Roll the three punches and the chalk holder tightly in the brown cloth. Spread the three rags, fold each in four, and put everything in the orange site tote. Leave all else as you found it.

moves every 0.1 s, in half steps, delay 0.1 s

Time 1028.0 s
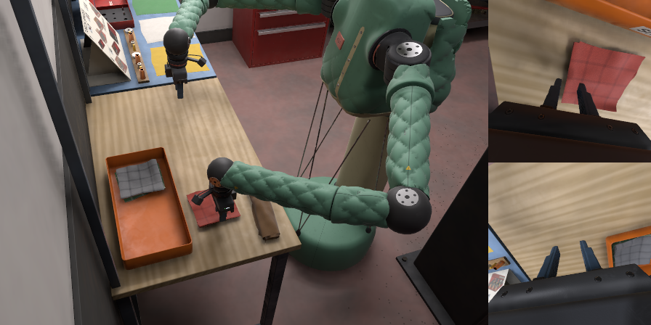C546 R451743570498600504524504403040e474701692 L493782459499600506466494594031e608700408

R525494589497506497500 L503502503
R525496592497508500500 L503504503
R525494589497508500500 L500506503
R525496589499506499500 L500506503500498500500
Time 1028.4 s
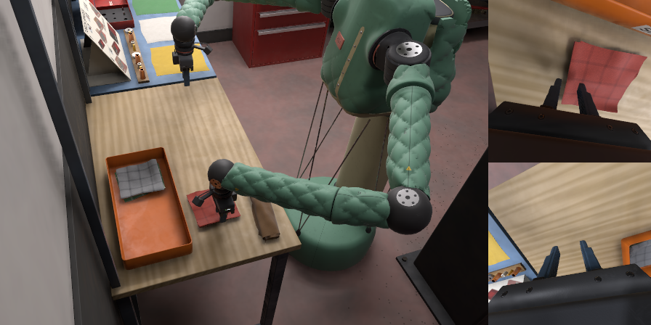C546 R456742588499600502519502402040e481701710 L493783459498600506466493594031e609701408

R524496586499506499500 L500506503501498501500
R525498589499508499500 L501508501
R525498589499510499500 L501508501
R525496589499510499500 L501508501
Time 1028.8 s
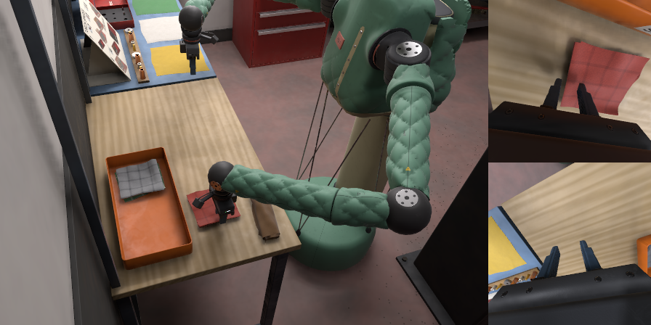C546 R461742606499600500514500401040e491701728 L493786459498600507465492593031e609702408

R524496584499510499500 L501510501
R522498574500510500500 L501510501
R517500556500508500500 L501508501
R512498538 L501506501
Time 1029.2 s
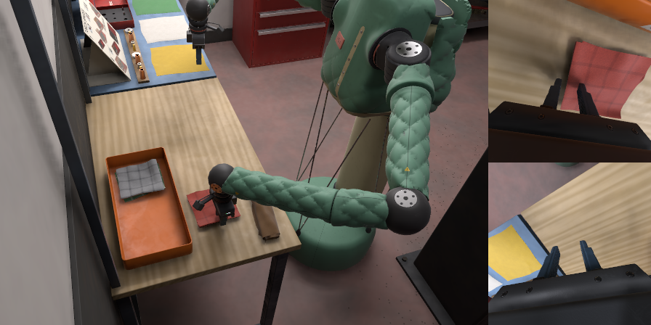C546 R466741623499600499507499400040e503699744 L493788459498600507465493593031e609703408

R505498518501502499500
hold
hold
R503496500
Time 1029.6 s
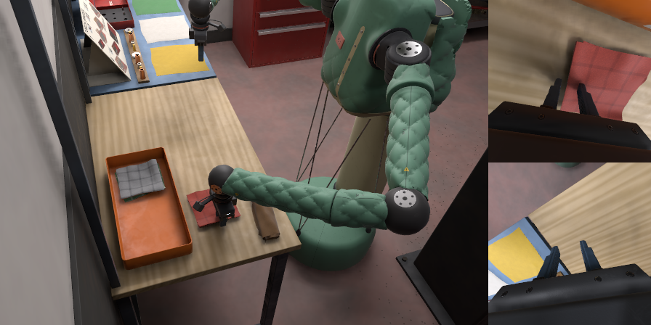C546 R467742628500600500505500400040e506698748 L493789459498600507465493593031e608703408

hold
hold
hold
hold
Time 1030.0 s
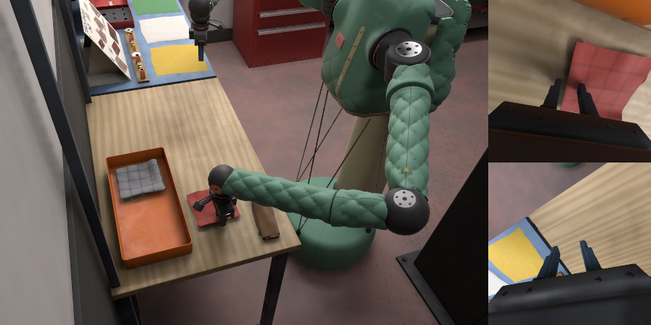C546 R467741628500600500505500400040e506698748 L493789459498600507465493593031e608703408

L501498499
R501498499
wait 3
L503500500
L503504500
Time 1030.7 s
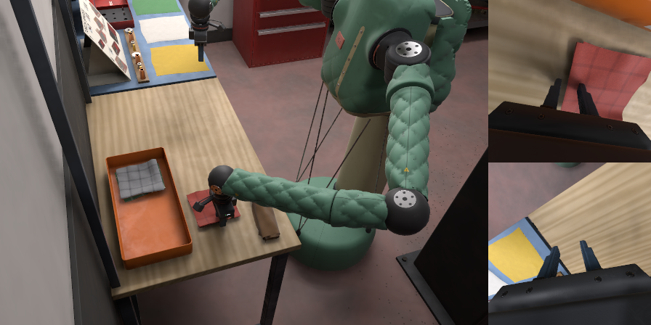C546 R467742628500600500505500400040e506698748 L493789459498600507465493593031e608703408

L501506501
L501504501
L501502501
hold
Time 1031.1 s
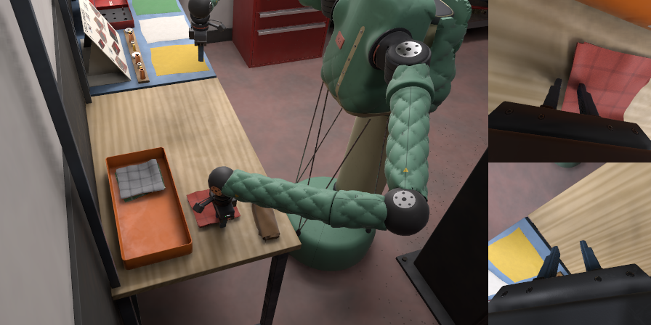C546 R467742628500600500505500400040e506698748 L493791459498600507465493593031e608704408

L501500501
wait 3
L502500504500500500490
hold
L500498506
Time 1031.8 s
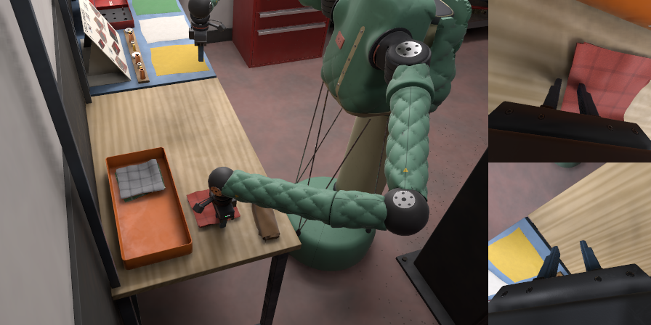C546 R467742628500600500505500400040e506698748 L493791459498600507465492593024e608704408

L500498506500500500497
L499500507
hold
hold
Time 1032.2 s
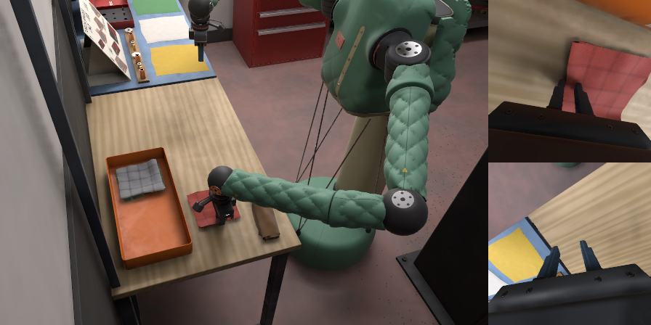C546 R467742628500600500505500400040e506698748 L493791460498600507465492593019e608704408

hold
L503498503500500500490
L502498504
L499502507
L499500507
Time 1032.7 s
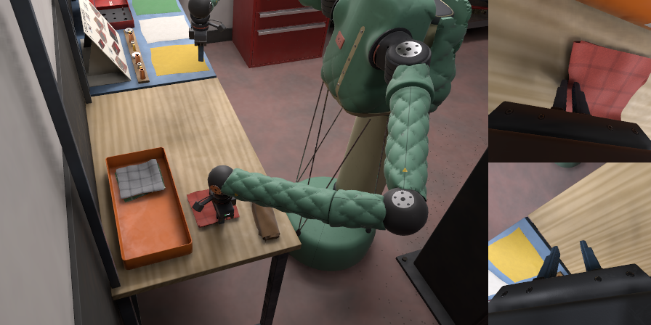C546 R467742628500600500505500400040e506698748 L493791460498600507465492593011e607704408

L500500506
L502500504
hold
hold
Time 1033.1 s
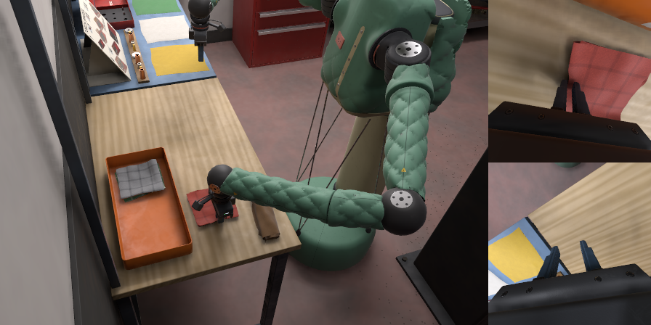C546 R467742628500600500505500400040e506698748 L492791461498600507465492593011e607704409

L501500501500500500495
L502500504500500500495
L500498506500500500495
L499500507
L499502507
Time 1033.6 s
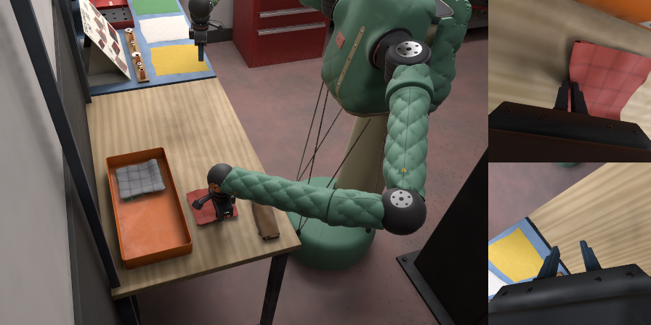C546 R467741628500600500505500400040e506698748 L492790462498600507465492593006e607704409

L500502506
hold
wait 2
L501498501
hold
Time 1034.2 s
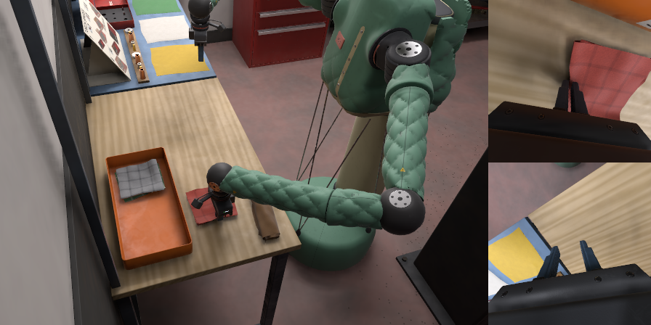C546 R467742628500600500505500400040e506698748 L492790462498600507465492593006e606704409

L501496501499500499500
L501492501499498499490
L501486501497498500500
L503484503497500500500
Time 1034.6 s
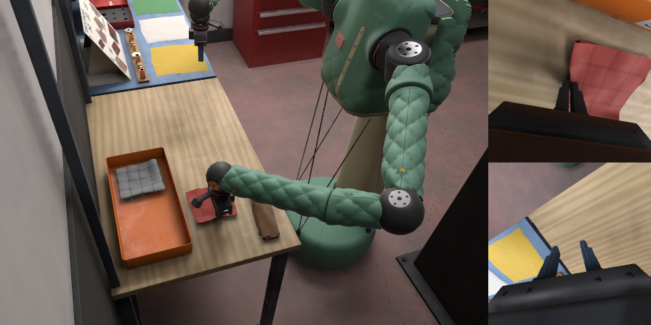C546 R467742628500600500505500400040e506698748 L492789463498600507464493593005e606704409

L503482503
L501486501499500499500
L500488500
L500492500499500499500
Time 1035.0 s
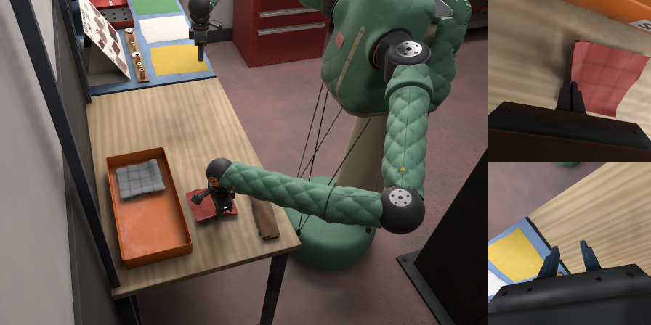C546 R467742628500600500505500400040e506698748 L492786463499600505464494593002e606703409

L501494501
hold
hold
hold
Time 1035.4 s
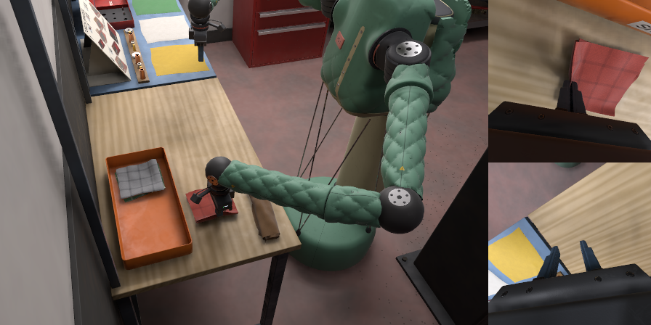C546 R467742628500600500505500400040e506698748 L492786463499600505464495593002e605703409

hold
R508498491499500501490
R516498479
R525498460500498503500
R532498446502496504500 L501496501503500500500
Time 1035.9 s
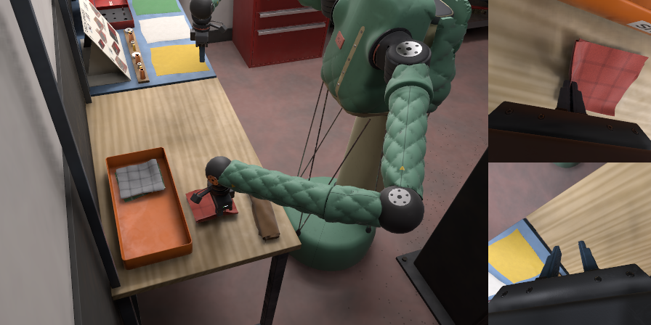C546 R469742625499600499505499400030e505698747 L492786463499600505464495593002e605703409

R538498437502494504500
R540500431500494506500 L501494499
R543500428500494506500 L501494501501500499500
R541502427499496504500 L501494501
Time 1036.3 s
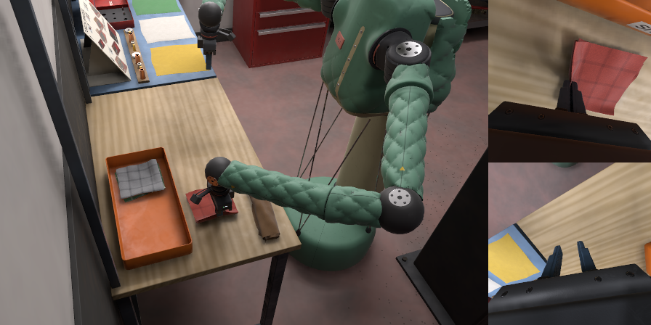C546 R476742611496600500509500400030e497701737 L492785463500600506464494593002e605703409

R540502428500496503500e452514425 L501494501503500500500
R537502429502494504500e452510422 L501494501503500500500
R536502427500494506500e455510419 L501494501503502500500
R536504427499494504500
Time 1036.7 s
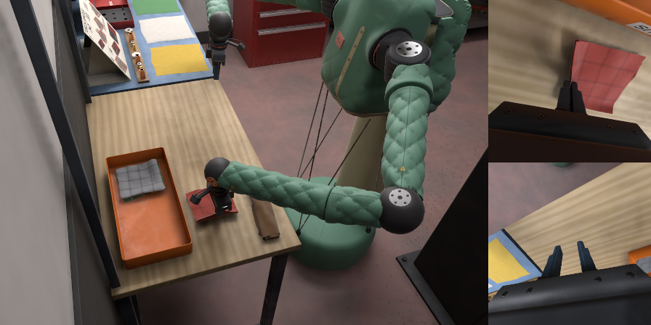C546 R484743596492600501513502401030e487703722 L492785463500600508464493593002e605703409

R533502427499494504500 L502494504501500499500
R529502426499496504500 L502494504503500497500
R527502428500496506500
R526504426500496506500 L500496503503500500500
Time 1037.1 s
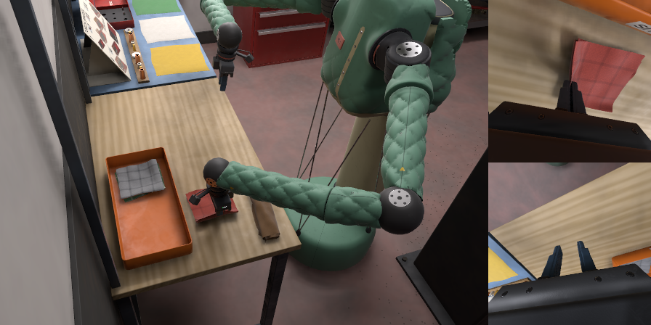C546 R490744580489599500516502401030e479706705 L492784463502600510465492593002e605703409

R526504426502496504500e470494408 L502496504
R524506425503496505500e468468407 L502494504503500500500
R526506424502496507500e472468402
R524506425502496507500 L502496504501500499500
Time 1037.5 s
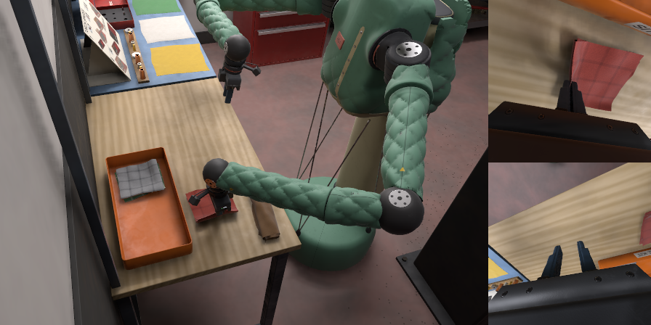C546 R495746563485599502519505402030e473704686 L491784463502599512465490593002e605703409

R524508425500496506500 L502496504501500499500
R524508425500496506500e487484407 L502494504503500500500
R524510425503496505500e486460404 L502494504503500500500
R524508425502496507500e492470404 L502494504503500500500
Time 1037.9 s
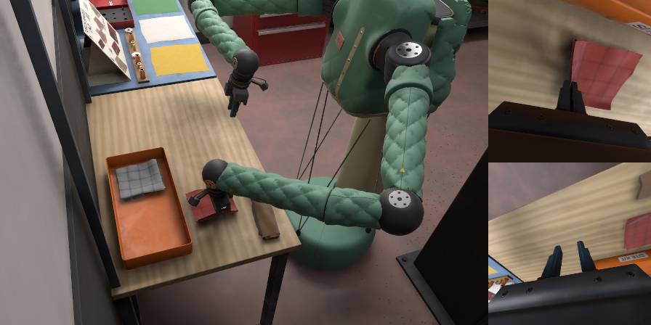C546 R500748547481598503521507402030e469700666 L492784463503599513465489593002e605703409

R523510424502496507500
R521512425 L500496503501500499500
R523512427502498504500 L500496503503500497500
R523514427502496507500
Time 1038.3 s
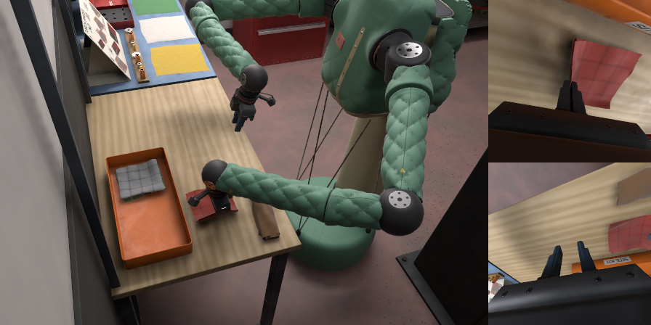C546 R504751531477597504523510403030e468696647 L491784464504599515465488593002e605703409

R521512425502496507500 L502494504503500500500
R521514425502496507500 L502494504503502500500
R521514425502494507500 L502494504504502498500
R519516425503494508500 L500494506504500498500
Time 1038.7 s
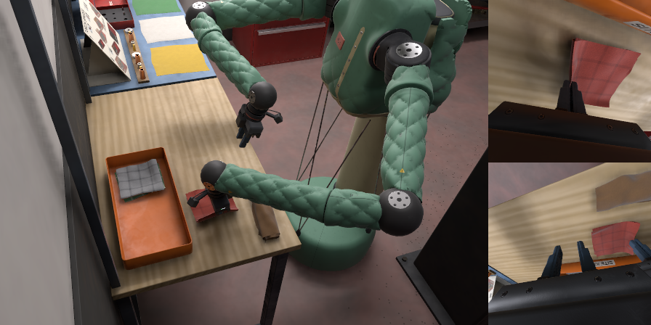C546 R509754515472596506525513404030e470696628 L491784464505598517465486593002e605703409

R516518423503494508500 L499494504504500498500
R514520421505494507500 L499494504504500498500
R512522424505492507500e532510413 L502494504504500498500
R509522424503492508500e535516416 L502494504504500498500
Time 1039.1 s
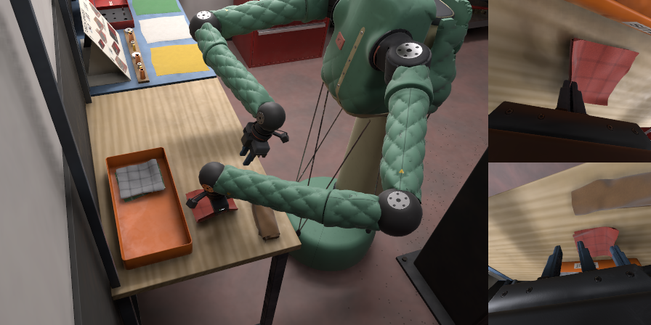C546 R511759498467594508528518406030e475696609 L491783464506598520465483592002e604703409

R506526427503494508500 L500494506
R503528430503494508500 L500494506504502498500
R501532433503494508500 L500494506505502497500
R498536436503494508500 L502494504508502497500
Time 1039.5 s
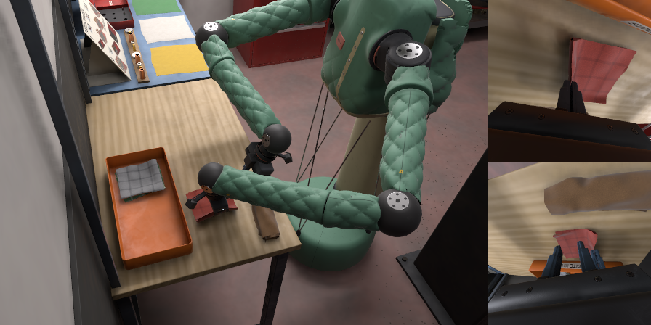C546 R512765482462592510532523408030e482698594 L491783464507597523465481592002e604704409

R495540442503494508500 L500494506508500497500
R490538451502496507500 L502494504508500497500
R492532464500496506500 L500492506505502497500
R495520479 L502494504504502498500
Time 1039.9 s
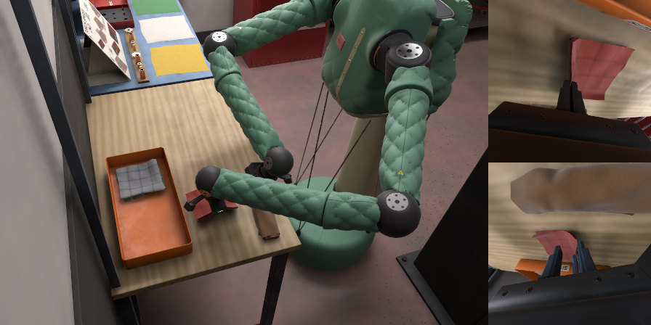C546 R511774470457589511533527410030e490700581 L491782465510595528465477591002e603704409

R497508492 L500494506
hold
hold
hold
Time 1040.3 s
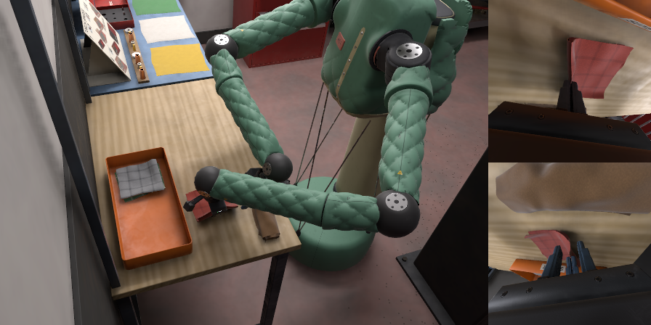C546 R510776468456589510534527410030e491701579 L491782465511595530466476591002e603704410

hold
R500500503501500501496
R499502504
R495504503503500505500
R492508503503498508500
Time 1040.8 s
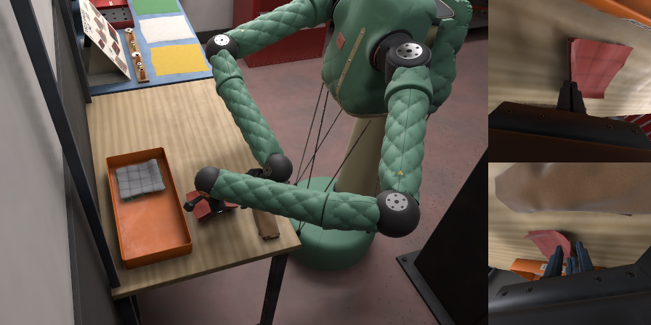C546 R509777468455589511534528410026e492701578 L491782465511595530466476591002e603704410

R489512503505498512500
R486514504505500512500
R486512504505500510500
R486514506e511520488
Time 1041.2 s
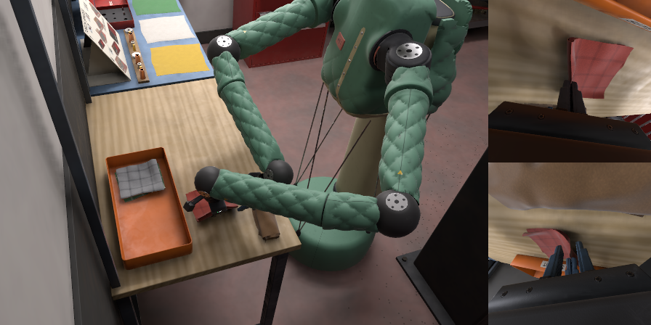C546 R507780468448584514532534412026e493700576 L491782465511595530466476591002e603704410

R489516506500498503500
R489516506
R489514506501500501500
R492512506
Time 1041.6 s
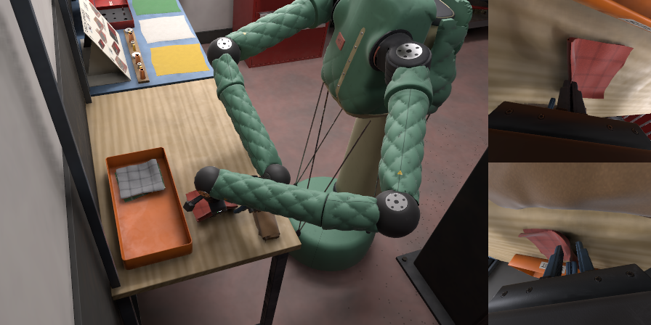C546 R504784469446583514532536412026e493702576 L491782465511595530466476591002e603705410

R496508504500500500500
R499504504
hold
hold
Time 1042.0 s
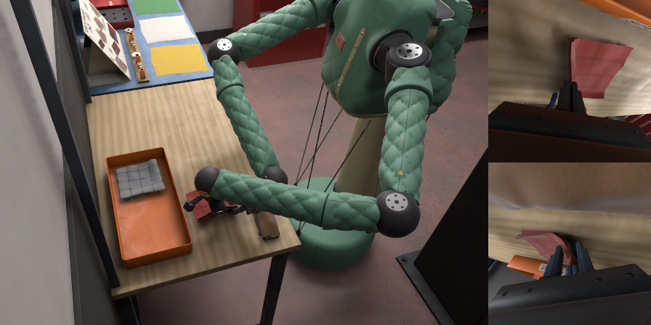C546 R503786469446583515532536412026e493703576 L491782465511595530466476591002e603705410

hold
hold
hold
R500496503
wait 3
R503496503500500500474
hold
hold
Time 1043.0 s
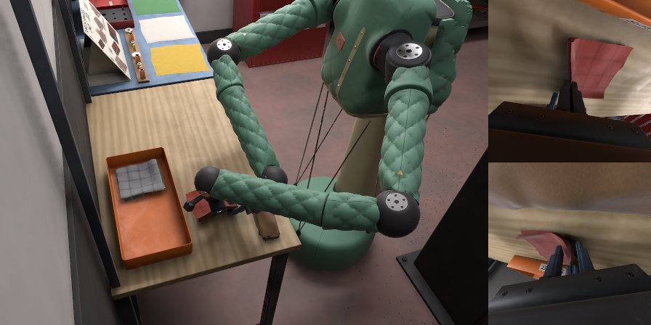C546 R503786469446583515532536412020e493703576 L491782465511595530466476591002e603705410

hold
hold
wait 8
L501496501500500500526
hold
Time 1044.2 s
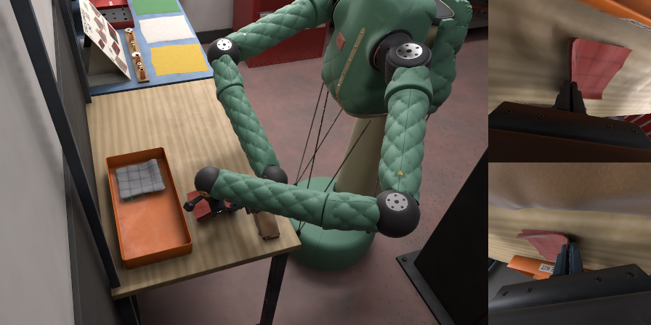C546 R503786469446583515532536412004e493703576 L491782465511595530466476591002e603705410

hold
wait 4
L502498504
L502500504501500501500
L501502501503500503500
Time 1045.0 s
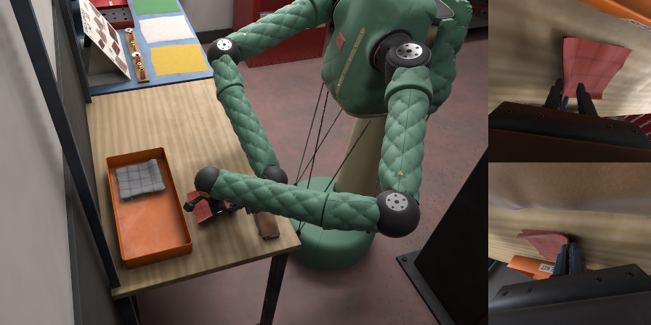C546 R503786469446583515532536412004e493703576 L491782465511595530466475591028e603705410

L503504500506498505500
L501508501509498505500
L504510501510498507500
L504512501510500507500
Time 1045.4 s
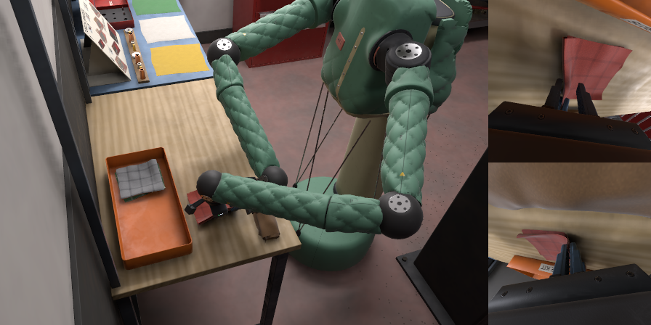C546 R503786469446583515532536412004e493703576 L491783465508594534466471589028e605706409

L503510500509500505500
L501506501506500505500e499506501
L502502504504498504500
hold
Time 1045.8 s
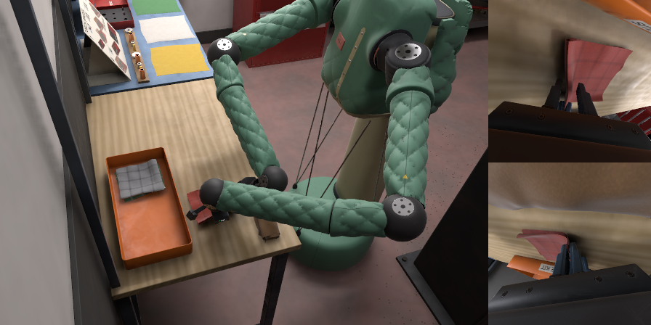C546 R503786469446583515532536412004e493703576 L491786464504592540467464587028e608707409

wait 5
L502496504
hold
hold
L500498503500500500472
hold
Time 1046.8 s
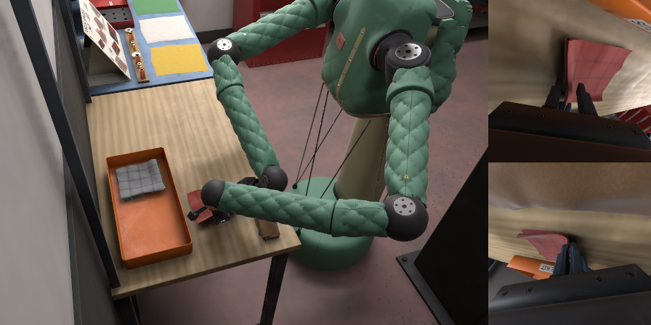C546 R503786469446583515532536412004e493703576 L491786465503591541467463586028e609707409

hold
hold
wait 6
R500496503500500500516
hold
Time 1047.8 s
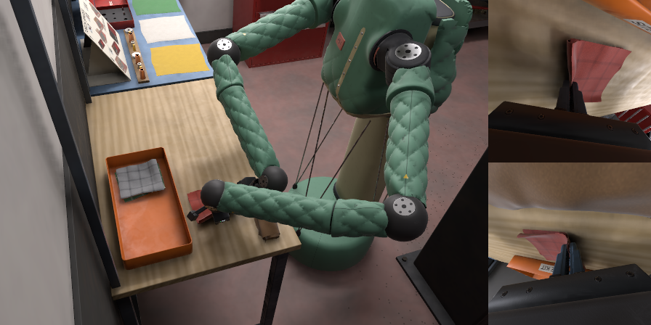C546 R503786469446583515532536412004e493703576 L491787465503591541467462586004e608707409

hold
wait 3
R503496503
R504494501
R507490501
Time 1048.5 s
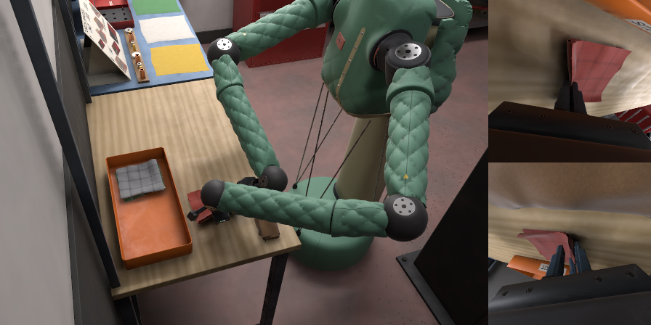C546 R503786469446583515532536412020e493703576 L491787465503591541467462586004e608707409

R510482501
R514476499
R517470499
R518466498
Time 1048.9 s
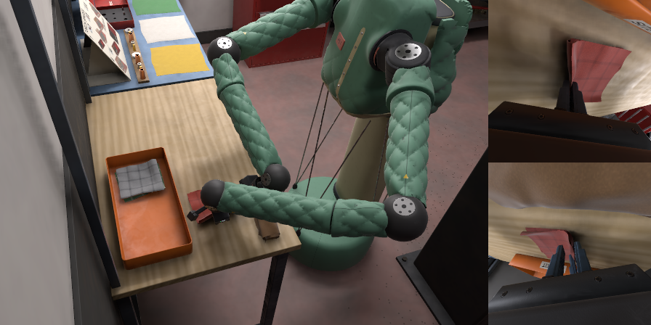C546 R505783469447583515532536412020e493701576 L491787465503591541467462586004e608707409

R515464498
R515466498
R514468499
R514472499
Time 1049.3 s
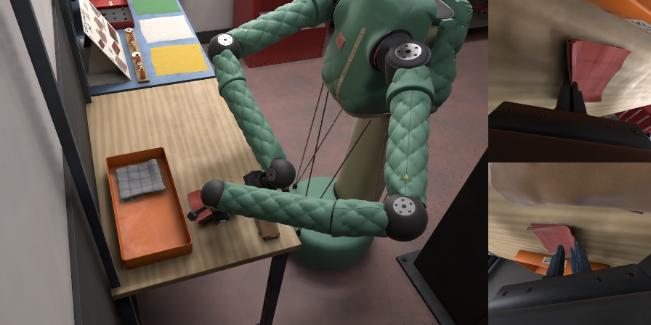C546 R508776468446583515532536412020e494698575 L491787465503591541467462586004e608707409

R510480501e508508491
R507488501
R503494503
hold
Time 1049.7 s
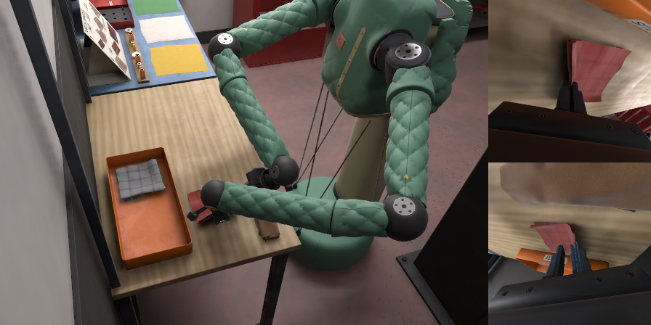C546 R509773468446583515532536412020e494697574 L491787465503591541467462586004e608707409

hold
R503492511499502499520 L503494503499502499500
R505484521497502497500 L503492503
R508476536495504493500 L500490506496502499500
R513468549494504489500 L500488506494502500500
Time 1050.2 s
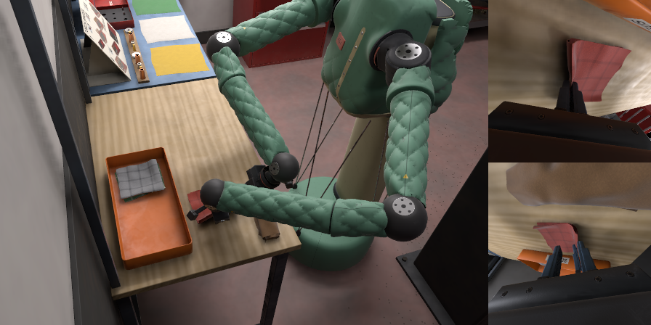C546 R510771470448584514531534412039e493696576 L491786465504591540467463587004e608707409

R512464559494506486500 L499484507493504499500
R512462562494506486500 L499480507494504497500
R509464565494506486500e468496557 L500480508494504497500
R508464566494506486500e469466553 L500480508494504497500
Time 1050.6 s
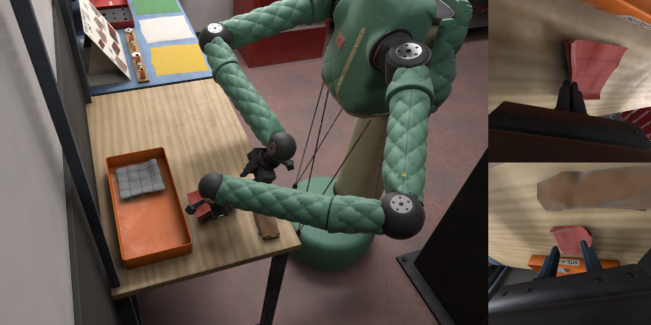C546 R512764482457589512531527409040e485695587 L491783466506593536469467589004e606706409

R505468563495506488500e472468553 L500478508494504497500
R503468565495506488500e471488562 L499476510494504497500
R501470568494506489500e471500568 L498472511491502498500
R497474570495504490500e475500564 L498474514491500498500
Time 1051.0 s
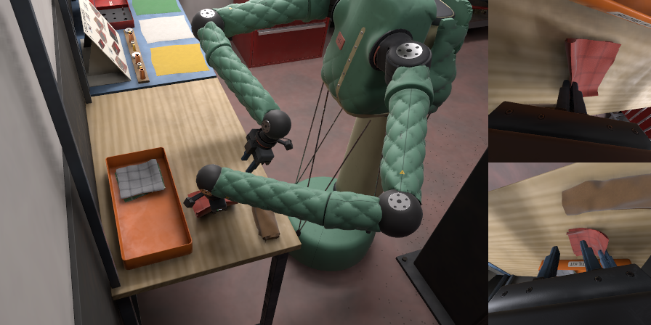C546 R513758495465593509529520407040e478689601 L491779467508594532471472591004e604704409

R495472571497504492500e477500565 L497470516491500498500
R495472571497504492500e478508569 L497468516491500498500
R494474570495504493500e481508569 L495466517491500498500
R494478570497504492500 L495466517491500498500
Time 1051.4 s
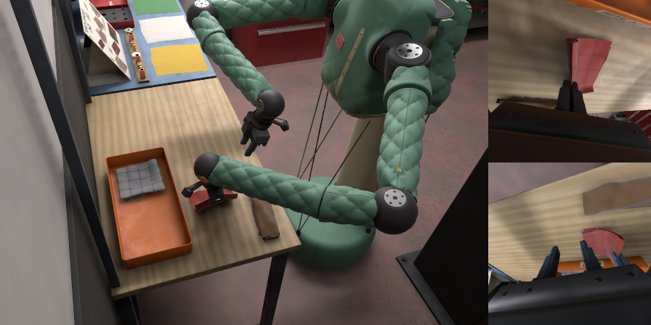C546 R511753509471595507528515405040e473689616 L490774470510596526470478593004e601702410

R492478571497506492500 L497464519490502496500
R491478573497506492500 L497462519490500496500
R488480573495504493500 L495464520491500498500
R488482573497504492500 L495464520491500498500
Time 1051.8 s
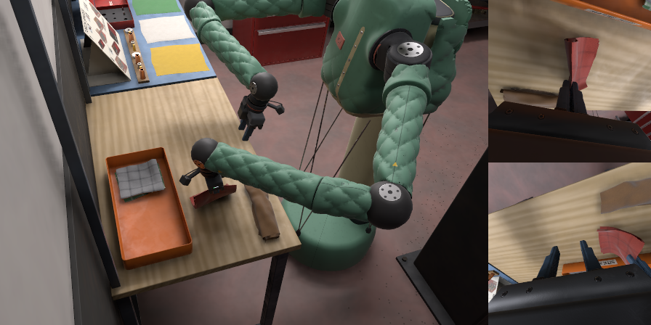C546 R510749524476597505525511404040e469688632 L489767474512597520470485594004e597699411

R487484572497504492500 L495464520493500496500
R485486570498504493500 L495464520493500496500
R485486570498504493500 L494464519
R484486574498504493500 L491462519494500500500e469486510
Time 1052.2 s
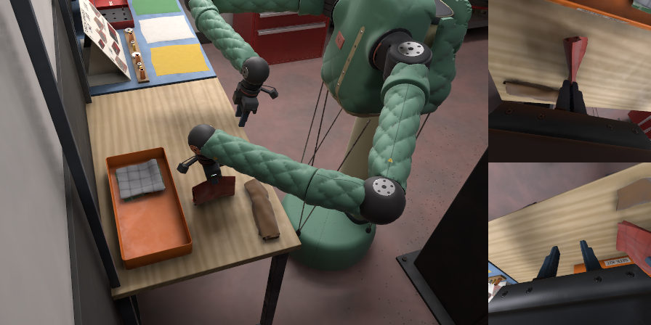C546 R506746538482598503523507403040e467689650 L487760478514598515470490595004e593696412

R483488576498504493500 L491462519e469482510
R482488577498504493500 L490458520496500499500e468486512
R483488576498504493500 L488458519496500499500
R481490575500506492500 L487458518496500499500
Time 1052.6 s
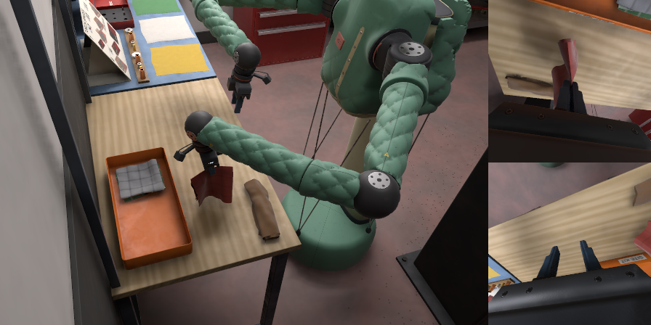C546 R502744554487599501521504402040e468689669 L485753481514598512470493595004e589693413

R483492576500506492500 L485460516496500499500
R481490575500504494500 L484462518496500499500
R481490575500504494500 L483464519494500500500
R482492568498504493500 L483466519
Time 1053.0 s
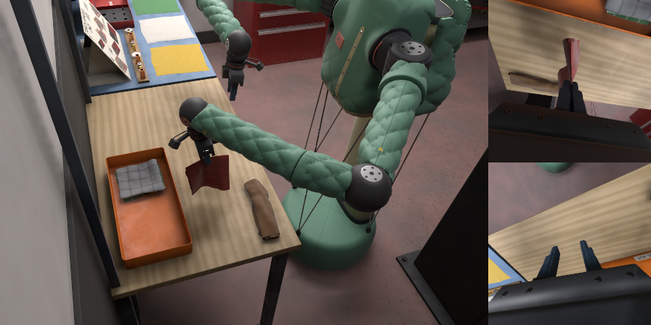C546 R498743569492600501518503402040e472689688 L481745484515598509470496595004e583690415

R490494544 L488476513497500500500
hold
hold
R501498499
